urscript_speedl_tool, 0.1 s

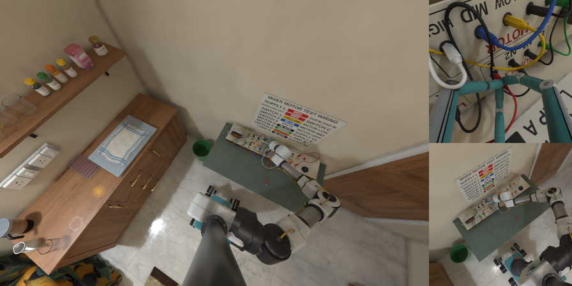R 432 1125 546, -14 73 67, -18 -69 70, 0, tips 0 -1 195, 8 3 198, -8 3 198. Base. Camera 1957, 0 91 42, 100 0 0

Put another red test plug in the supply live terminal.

speedl(in_tool([0.000, 0.000, 0.000, 0.00, 0.00, 0.00]), a=5)
rq_move(255)
set_thumb([0.000, -0.110, 0.040])
set_index([0.130, 0.080, 0.060])
set_middle([-0.130, 0.070, 0.060])
set_base([0.000, 0.000, 0.00])
